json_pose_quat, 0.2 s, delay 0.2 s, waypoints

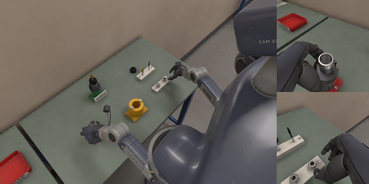R 436 -303 83, 48 30 -82, 52 -85 0, 24, tips 15 20 124, 15 74 125, 6 43 74, -10 40 66, -21 39 60. L 488 225 97, 46 -30 -84, -54 -84 0, 56, tips 15 -11 124, 24 -82 125, 6 -81 125, -9 -40 59, -21 -40 54. Base. Camera 56 350 962, 40 -40 -82, -72 -69 -1
{"right": {"position": [0.436, -0.303, 0.083], "rotation": [0.082, -0.919, -0.259, -0.284], "gripper": 0.024, "thumb": [0.015, 0.020, 0.124], "index": [0.015, 0.074, 0.125], "middle": [0.006, 0.043, 0.074], "ring": [-0.010, 0.040, 0.066], "little": [-0.021, 0.039, 0.060]}, "left": {"position": [0.488, 0.225, 0.097], "rotation": [0.081, 0.919, -0.271, 0.273], "gripper": 0.056, "thumb": [0.015, -0.011, 0.124], "index": [0.024, -0.082, 0.125], "middle": [0.006, -0.081, 0.125], "ring": [-0.009, -0.040, 0.059], "little": [-0.021, -0.040, 0.054]}, "base": [0.000, 0.000, 0.000]}

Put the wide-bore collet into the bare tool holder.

{"right": {"position": [0.447, -0.300, 0.068], "rotation": [0.081, -0.919, -0.261, -0.285], "gripper": 0.019, "thumb": [0.015, 0.024, 0.124], "index": [0.015, 0.070, 0.125], "middle": [0.006, 0.043, 0.073], "ring": [-0.010, 0.041, 0.066], "little": [-0.021, 0.039, 0.059]}, "left": {"position": [0.488, 0.225, 0.117], "rotation": [0.082, 0.918, -0.276, 0.273], "gripper": 0.041, "thumb": [0.018, -0.046, 0.116], "index": [0.023, -0.064, 0.123], "middle": [0.006, -0.064, 0.121], "ring": [-0.010, -0.041, 0.057], "little": [-0.021, -0.041, 0.051]}}
